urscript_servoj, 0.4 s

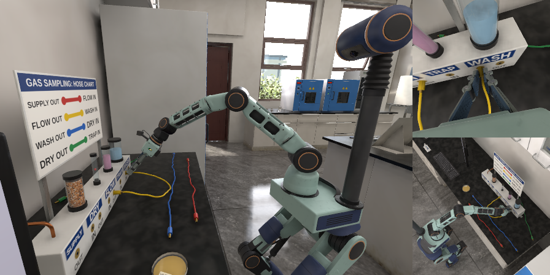R joints 25 46 -9 73 45 30 -57, 734 -321 61, 64 -7 -76, -10 -100 1, 14. Torso joints 212. Base. Camera 619 618 456, -26 -93 -25, -96 26 2
servoj([0.4295, 0.8033, -0.1569, 1.2771, 0.7884, 0.5246, -0.9900])
rq_move(230)
set_torso([0.212])
set_base([0.000, 0.000, 0.0000])

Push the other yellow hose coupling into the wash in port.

servoj([0.4264, 0.8044, -0.1651, 1.2716, 0.7815, 0.5419, -0.9763])
rq_move(196)
